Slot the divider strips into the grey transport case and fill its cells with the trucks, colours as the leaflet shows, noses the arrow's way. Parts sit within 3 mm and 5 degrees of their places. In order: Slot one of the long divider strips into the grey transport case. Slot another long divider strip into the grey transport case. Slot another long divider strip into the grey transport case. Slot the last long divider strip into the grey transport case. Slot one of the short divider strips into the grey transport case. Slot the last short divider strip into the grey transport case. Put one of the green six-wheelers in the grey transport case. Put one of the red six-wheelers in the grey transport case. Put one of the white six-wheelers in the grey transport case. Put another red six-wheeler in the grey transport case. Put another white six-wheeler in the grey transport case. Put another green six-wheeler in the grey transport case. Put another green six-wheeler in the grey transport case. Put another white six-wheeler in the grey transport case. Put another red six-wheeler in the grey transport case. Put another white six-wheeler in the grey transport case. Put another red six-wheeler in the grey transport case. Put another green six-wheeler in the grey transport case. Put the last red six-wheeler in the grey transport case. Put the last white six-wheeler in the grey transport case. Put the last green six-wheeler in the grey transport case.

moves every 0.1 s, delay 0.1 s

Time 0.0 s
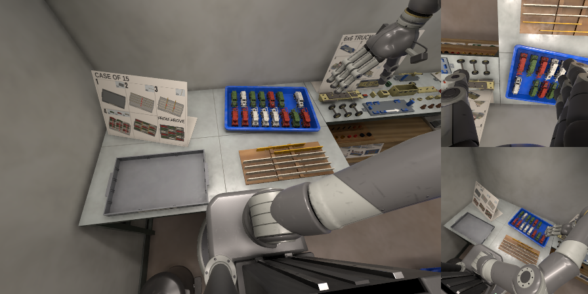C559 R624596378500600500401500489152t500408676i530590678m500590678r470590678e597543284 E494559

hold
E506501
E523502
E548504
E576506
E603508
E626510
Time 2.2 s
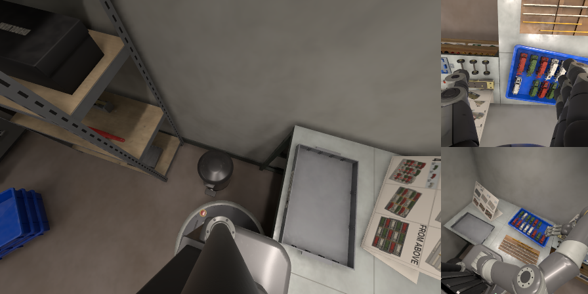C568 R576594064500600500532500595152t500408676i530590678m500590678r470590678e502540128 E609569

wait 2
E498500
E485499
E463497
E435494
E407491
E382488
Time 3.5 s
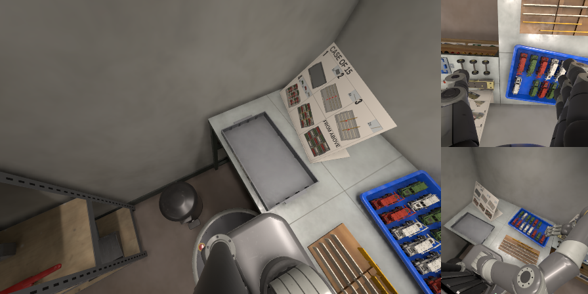C563 R686595203500600500439500579152t500408676i530590678m500590678r470590678e592542177 E553563

E343484
E358486
E378488
E402490
E430493
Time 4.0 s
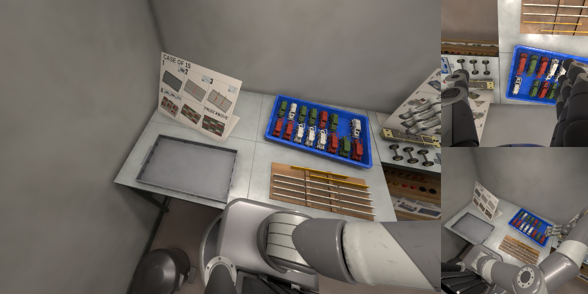C558 R652596346500600500401500511152t500408676i530590678m500590678r470590678e606543261 E506558

E459496
hold
hold
hold
hold
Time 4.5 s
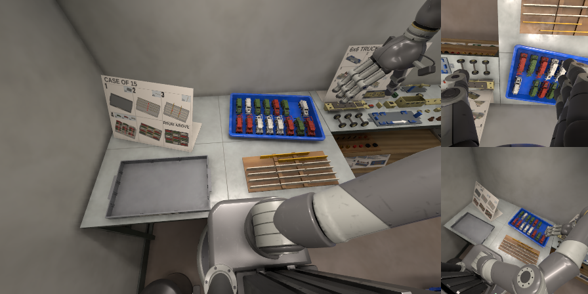C557 R628597373500600500400500492152t500408676i530590678m500590678r470590678e599543280 E495557

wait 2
R500499500
R500495500e500495500
R500487500e500487500
R500479500e499480500
R500475500e499478501
R500475500e499478501
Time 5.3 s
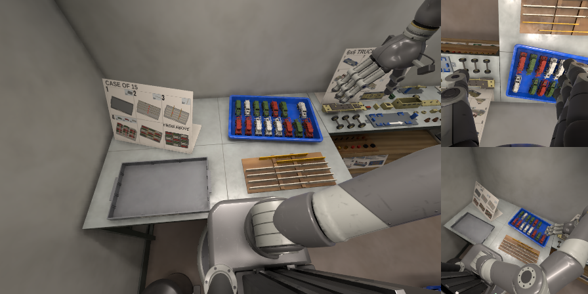C557 R628596373500600500400500492152t500408676i530590678m500590678r470590678e598542281 E495557

R500478500e499479500
R500484500e501481499
R500492500e503487498
hold
hold
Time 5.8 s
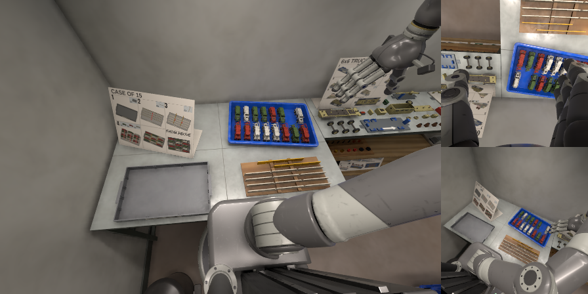C557 R628597373500600500400500492152t500408676i530590678m500590678r470590678e599543280 E495557

hold
R499499500
hold
B500500505
B500500515
